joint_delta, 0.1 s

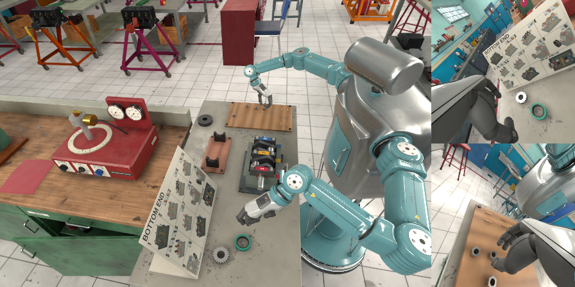R joints 91 65 -98 68 118 -103 -138, 403 -464 40, 0 0 -100, -77 64 0, 27, tips 15 26 124, 23 67 126, 6 68 125. L joints 103 74 -82 114 66 -82 58, 508 384 202, 0 0 -100, -95 -31 0, 31, tips 16 -15 108, 16 -79 109, 6 -44 74. Torso joints 288. Base. Camera 561 781 938, 9 -71 -70, -100 -6 -7

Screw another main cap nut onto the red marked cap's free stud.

R500499500499496501500501t499501500i500500500m500500500 L500500500500500500500499t500500500i500500500 B500500500
